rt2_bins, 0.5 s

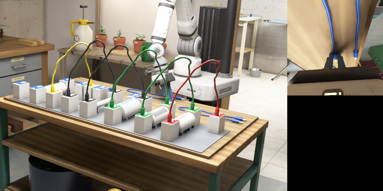R 416 164 888, -3 41 -91, -100 -6 1, 13. Base. Camera 1876 1263 1424, -73 -63 -28, -66 75 6

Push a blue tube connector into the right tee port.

0 129 117 162 112 102 149 254 128 128 128
